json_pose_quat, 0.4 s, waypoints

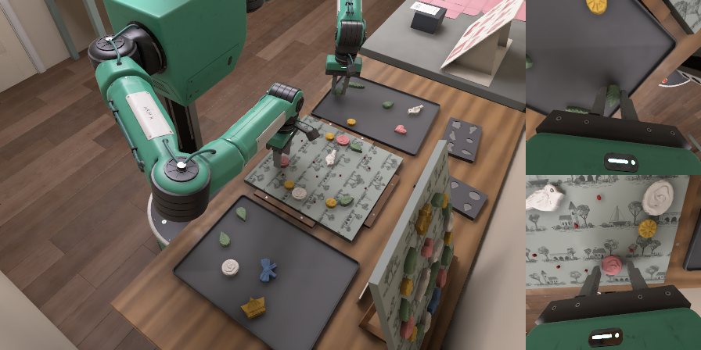R 422 -53 42, 1 0 -100, 12 -99 0, 49. L 409 325 37, 0 0 -100, -89 -46 0, 25. Base. Camera 779 -651 810, -37 52 -77, 82 58 0
{"right": {"position": [0.422, -0.053, 0.042], "rotation": [0.001, 0.998, 0.059, 0.003], "gripper": 0.049}, "left": {"position": [0.409, 0.325, 0.037], "rotation": [0.000, 0.853, -0.522, 0.002], "gripper": 0.025}, "base": [0.000, 0.000, 0.000]}

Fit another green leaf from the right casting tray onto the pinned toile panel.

{"right": {"position": [0.425, -0.118, 0.061], "rotation": [0.003, 0.999, -0.044, 0.002], "gripper": 0.038}, "left": {"position": [0.423, 0.253, 0.060], "rotation": [0.001, 0.733, -0.680, 0.000], "gripper": 0.000}}
